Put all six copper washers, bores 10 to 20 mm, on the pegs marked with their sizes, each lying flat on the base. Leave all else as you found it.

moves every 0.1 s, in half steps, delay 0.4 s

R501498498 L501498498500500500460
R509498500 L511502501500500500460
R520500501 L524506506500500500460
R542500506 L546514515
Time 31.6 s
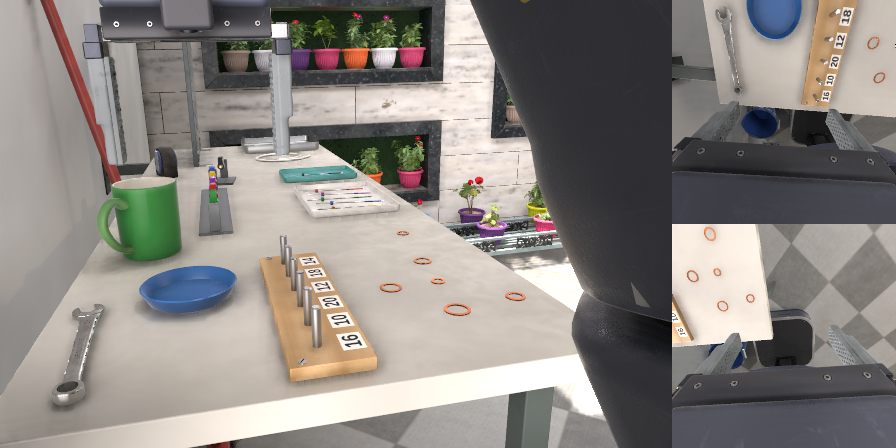C517 R562516376500600499598500521110e622453324 L472515351500600500598500521110e493450276

R563498513 L569524523
R579498517 L585532527
R587498519 L593534530500500500460
R590498518 L594534531500500500460
R582498516 L592534532502500501460
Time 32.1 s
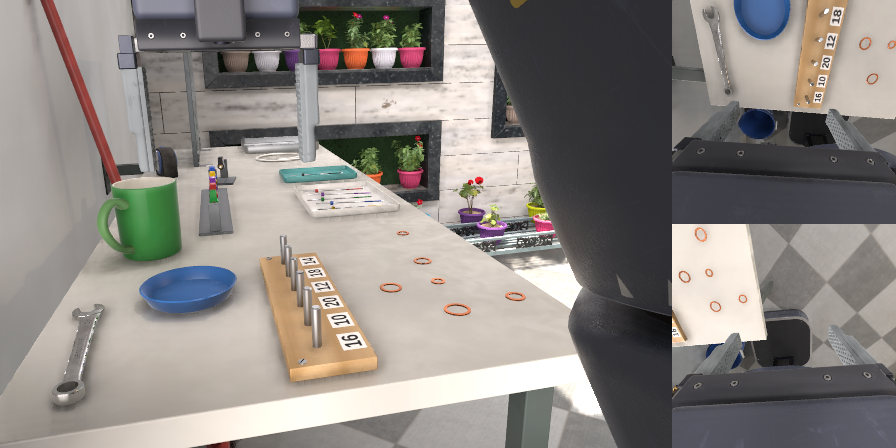C517 R570516377500600499598500521110e627452323 L481519354500600500598500521103e494450278

R566500512 L594536531503500499470
R544500507 L593534530501500498500
R523498503 L593532530
L593534530
L594536531
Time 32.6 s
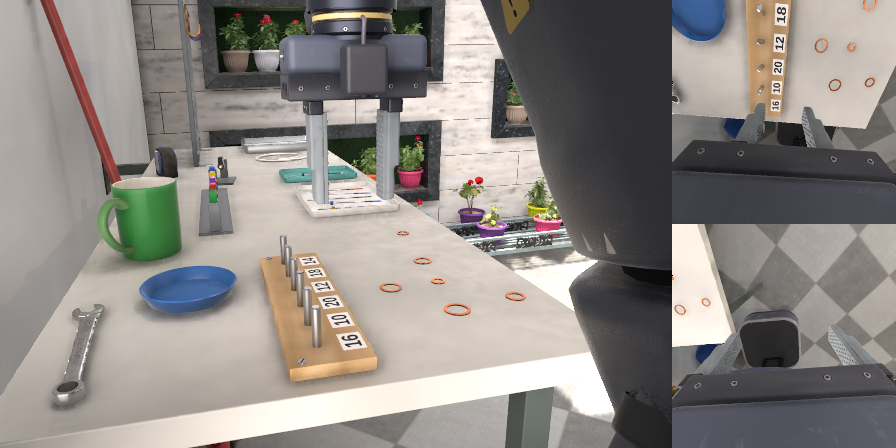C517 R592516382500600499598501521110e637451318 L506529363500600500598500521031e498451287

L590534531
L586542529
L575552525
L550550517
L526542507
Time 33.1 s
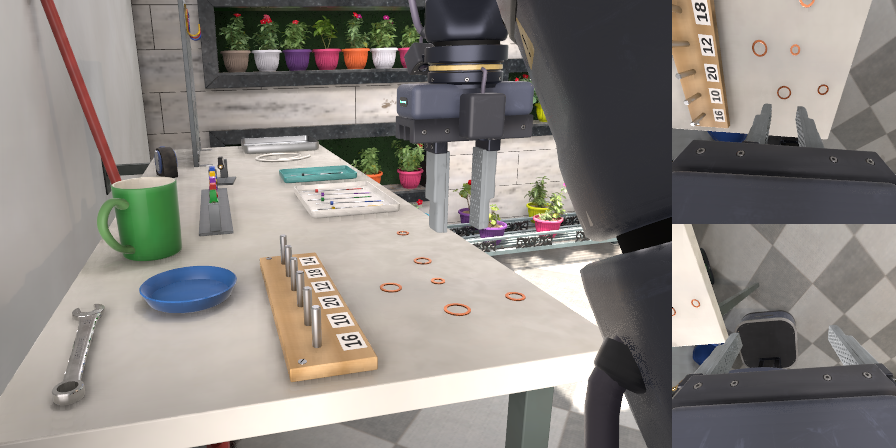C517 R595516383500600499598500521110e638451317 L528537371500600500598500521030e505454299

L506526501
L501510498
hold
hold
hold
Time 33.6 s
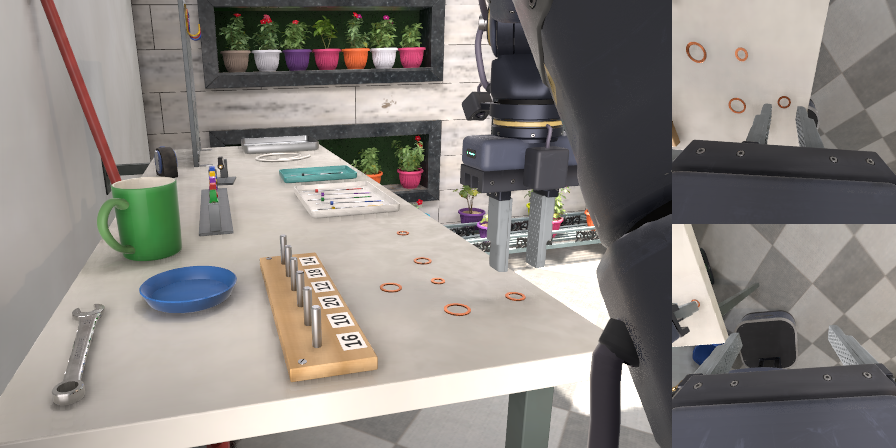C517 R595516383500600499598500521110e638451317 L543550376500600500598500521030e513459311

hold
L499498497
R500498496 L499496497
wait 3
L499518497
L499534497
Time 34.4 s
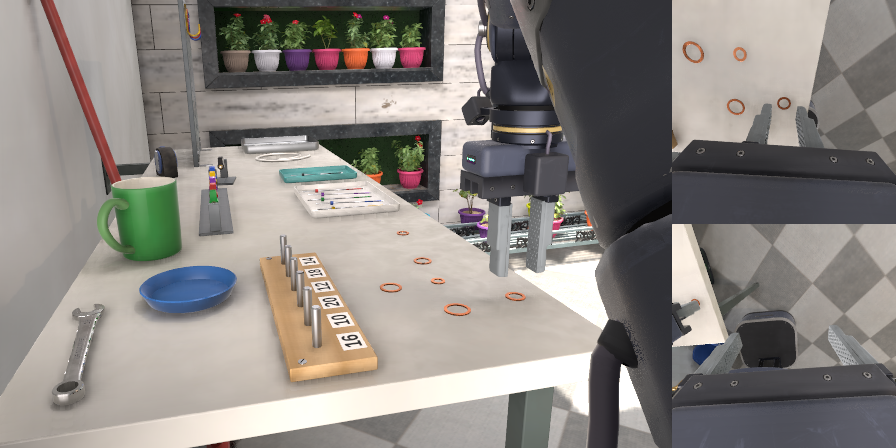C517 R595516382500600499598500521110e638450317 L543550376500600500598500521030e513459311

L498534499
L499526497
L499514497
hold
L501502498500500500485
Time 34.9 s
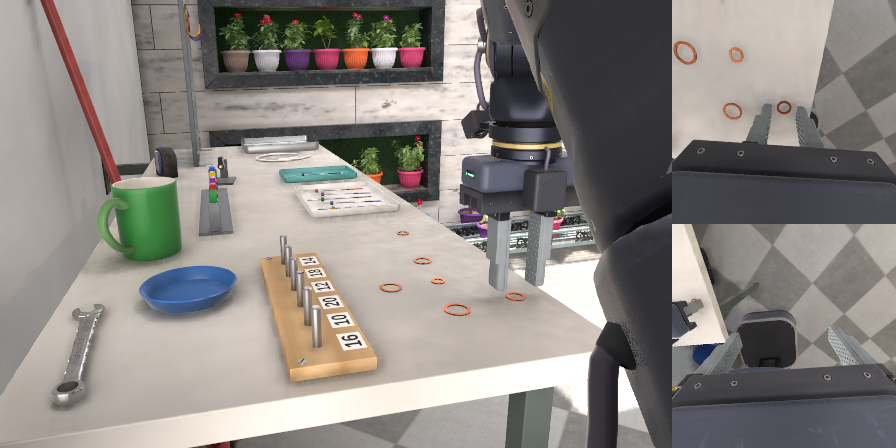C517 R595516382500600499598500521110e638450317 L543555376500600500598500521030e513461313

hold
R500498500
hold
hold
hold
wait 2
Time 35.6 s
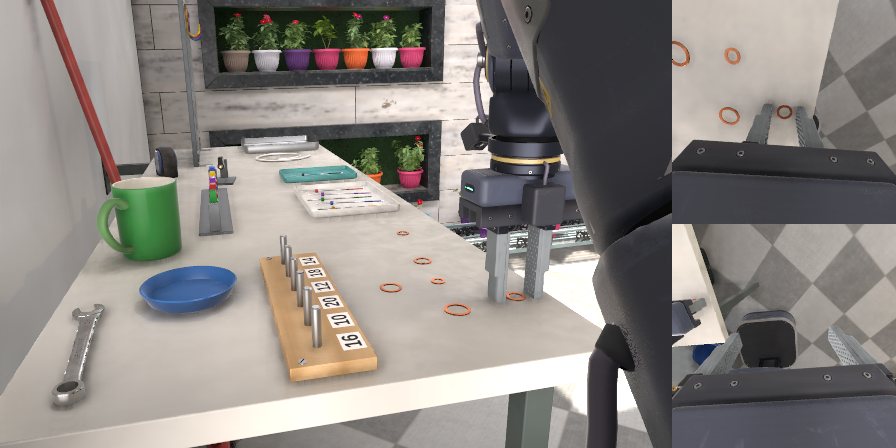C517 R595516383500600499598500521110e638450317 L543557376500600500598500521019e514461313

L498486499
L493468501
L470450509
L443446518
L415460528
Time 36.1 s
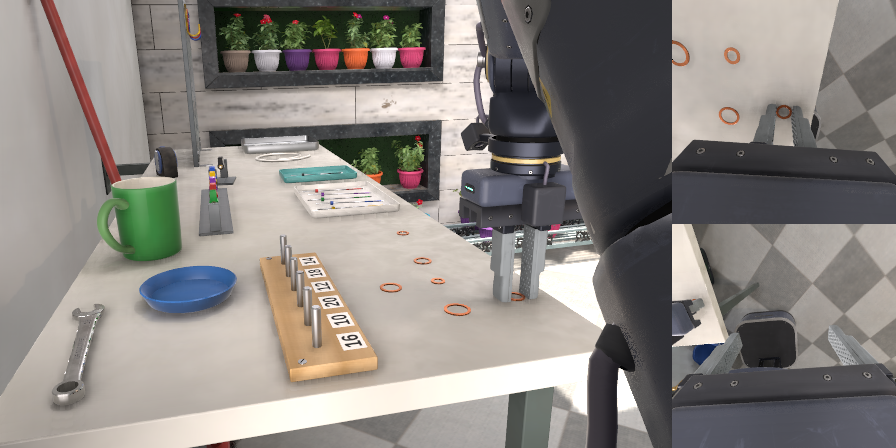C517 R595516383500600499598500521110e638451317 L542556376500600500598500521019e513461313

L399476533
L394484535
L397486532
L395486533
L394486535
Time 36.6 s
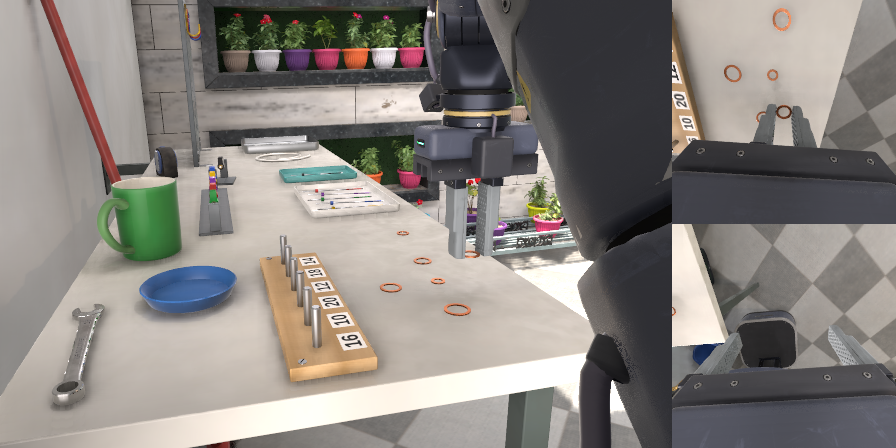C517 R595516383500600499598500521110e638450317 L526546382500600500598500521019e507461310

L399486533
L400488531
L416492526
L433500521
L459510514
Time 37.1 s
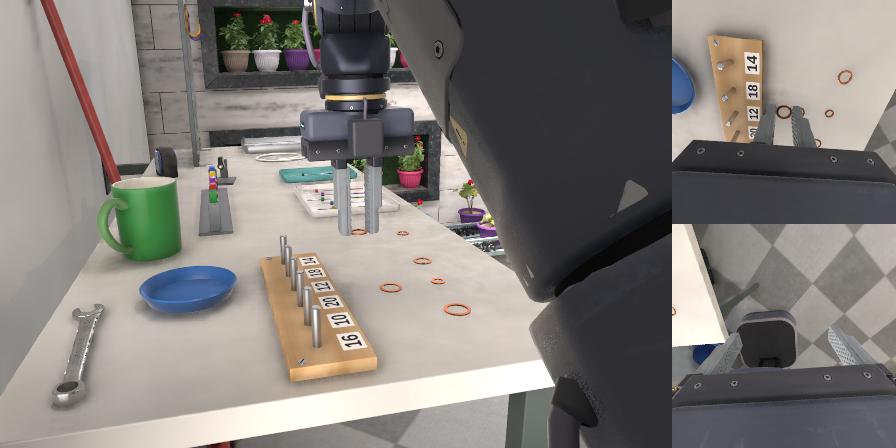C517 R595516383500600499598500521110e638450317 L497542391501600500598500521019e498467315

L478516507
L492510503
L498504499
hold
hold
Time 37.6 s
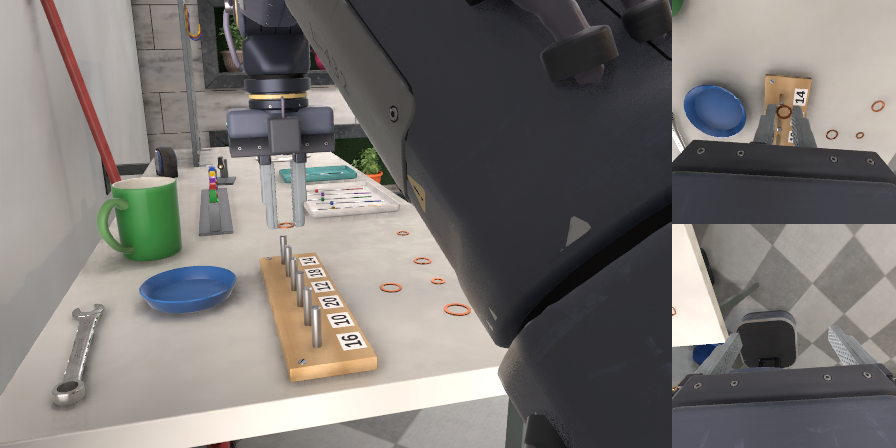C517 R595516383500600499598500521110e638450317 L482543397500600500598500521019e494475320

hold
hold
hold
L504498497
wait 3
L500508500
L500518500
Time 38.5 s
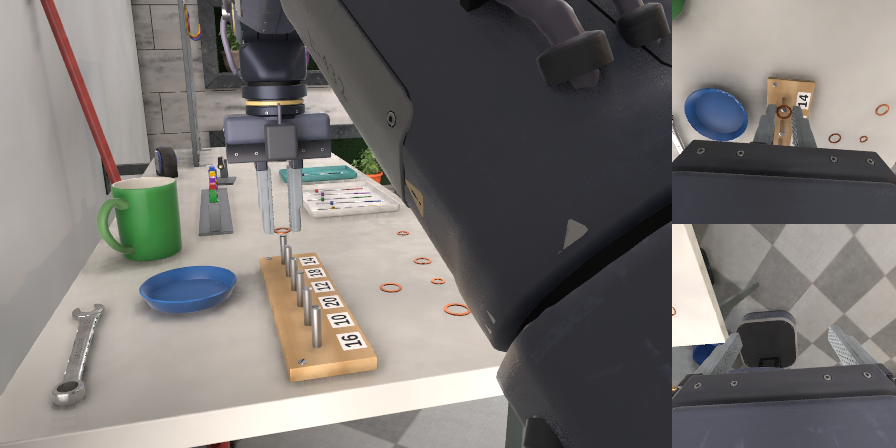C517 R595516383500600499598500521110e638450317 L482544397500600500598500521019e494475320

L501530498
L499536497
L499534497
L501526498
L501514498
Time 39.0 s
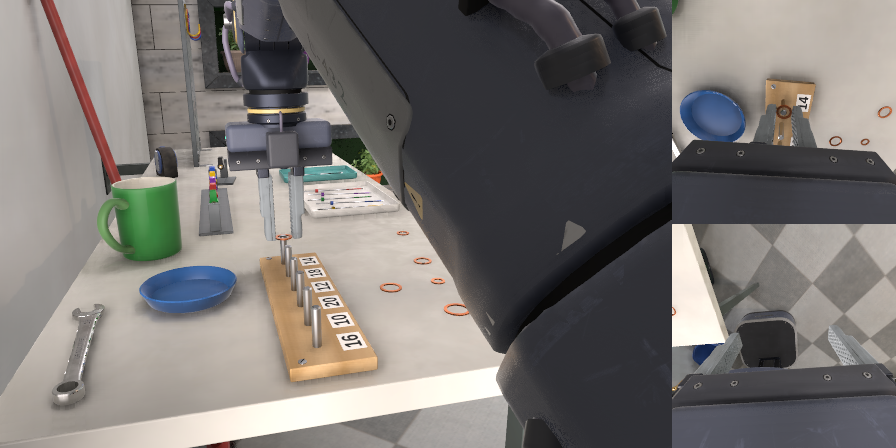C517 R595516383500600499598500521110e638450317 L482548397500600500598500521019e494476321

L501506498500500500510
L501502498500500500509
L501500498
hold
hold
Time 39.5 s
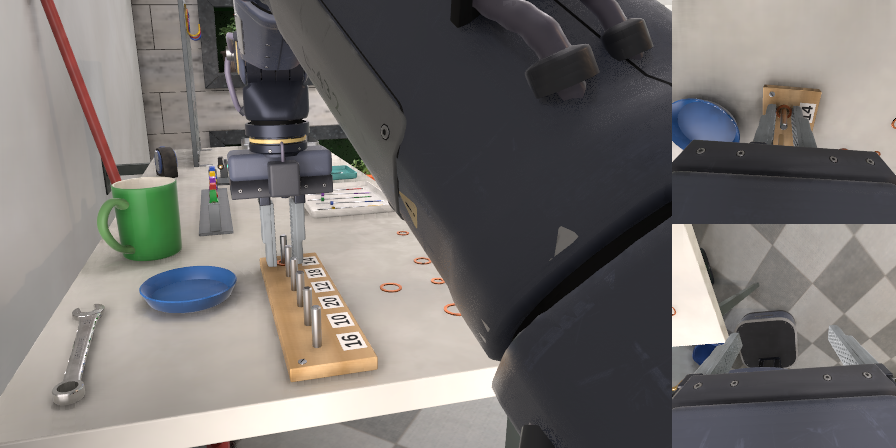C517 R595516383500600499598500521110e638450317 L482554397500600500598500521019e493477321

hold
L499484497
L501468498
L504446502504500500500
L510436507506500501500
L529448526510500503500
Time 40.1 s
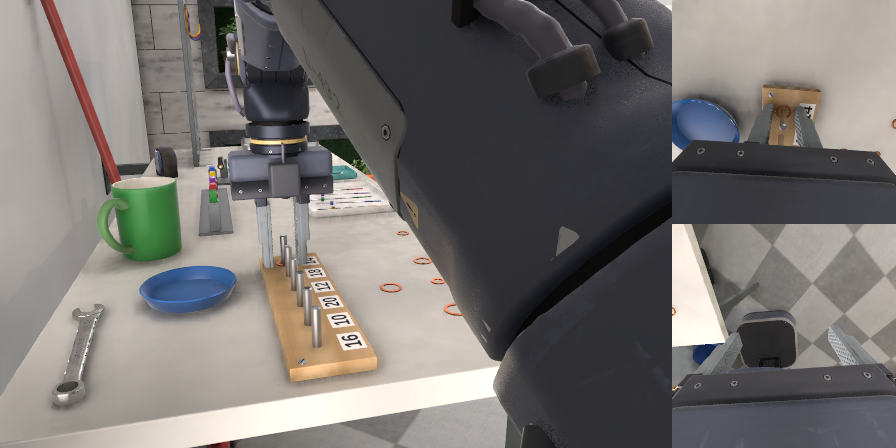C517 R595516383500600499598500521110e638450317 L482553397500600500598500521028e493477321

L552472547512500504500
L567490562514500503500
L573500567514500503500
L576506571514500503500
L577506572514500503500
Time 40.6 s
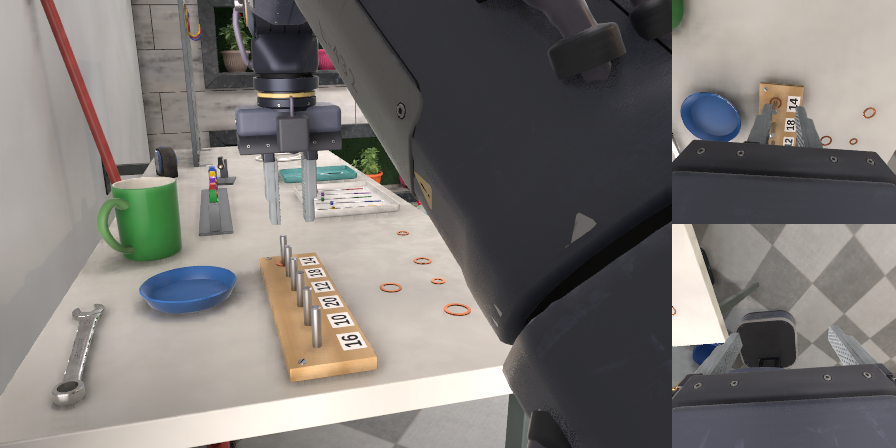C517 R595516382500600499598500521110e638450317 L486541401499600505598500521028e495474320

L577506572514500503500
L575508568514500503500
L569520563514500503500
L561532557516500504500
L536534535512500502500
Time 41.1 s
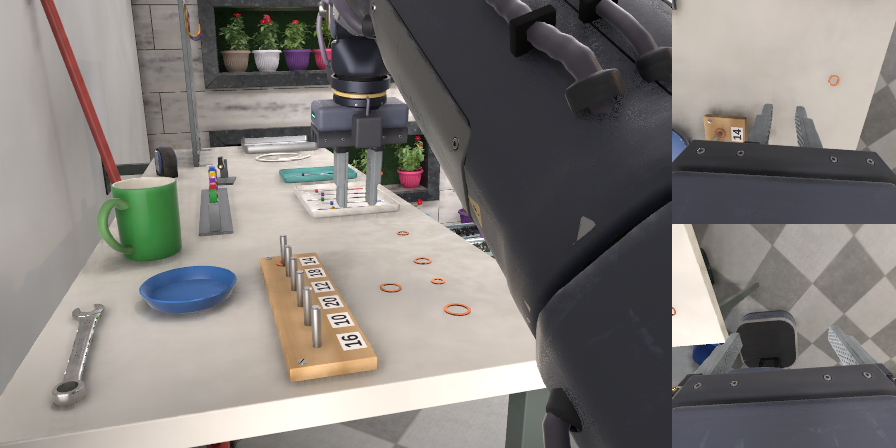C517 R595516383500600499598500521110e638450317 L508542422496598519598500521028e511485333

L513528514508500502500
L501516503506500501500
hold
L499498497
hold
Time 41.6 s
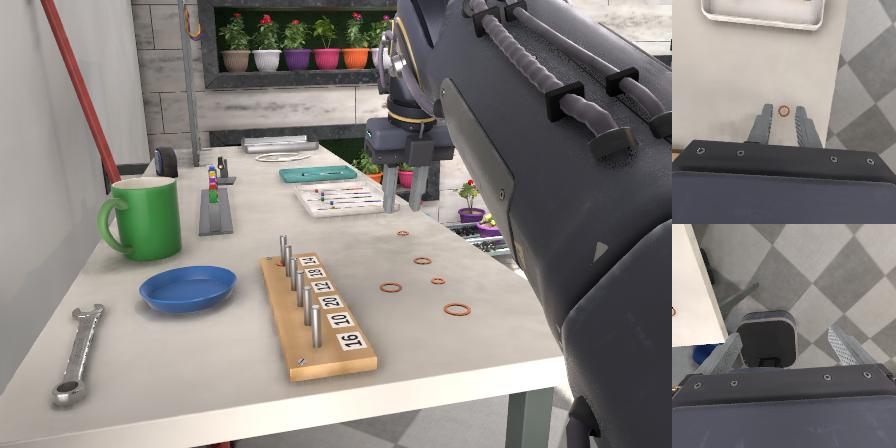C517 R595516383500600499598500521110e638450317 L521550435493596529598500522028e520495339

hold
hold
hold
L497498496
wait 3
L499514497
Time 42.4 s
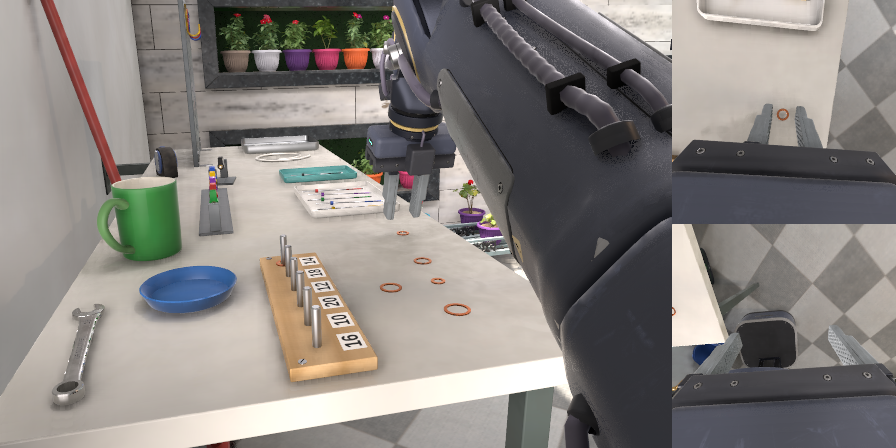C517 R595516383500600499598500521110e638450317 L521551435493595530598500521028e520493338

L499526497
L499528497
L501520498
L501510498
hold
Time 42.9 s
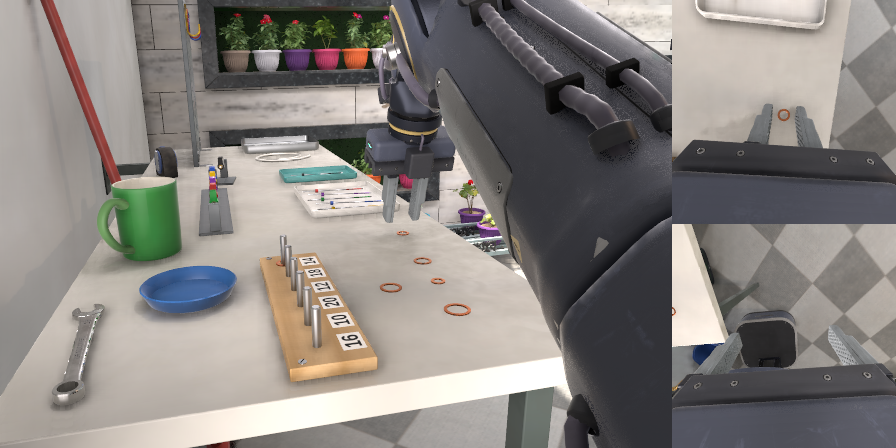C517 R595516383500600499598500521110e638450317 L520554435493595530598500521028e519494339

hold
L499502497500500500485
hold
hold
hold
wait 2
